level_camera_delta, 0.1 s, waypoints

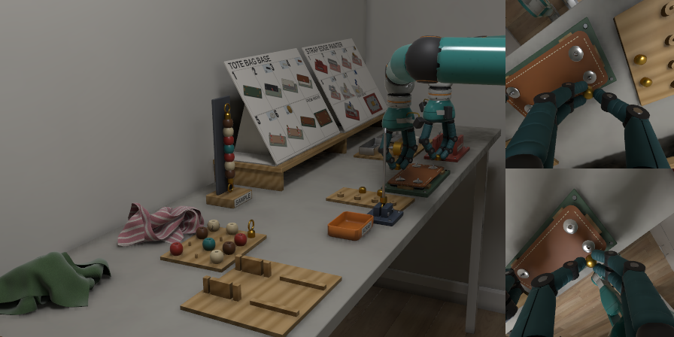R 482 416 1593, 0 100 -1, 93 0 36, 8, tips 0 -14 146, 12 10 147, -12 12 147. L 357 418 1516, 0 100 0, -89 0 -45, 8, tips 0 14 145, 12 -11 147, -12 -12 146. Base. Camera 484, -1 27 96, 100 3 0

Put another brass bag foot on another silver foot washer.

R495509507500500500492t500506497i500497499m500494498 L504507491500500500492t500494498i500505498m500503499 B500500500
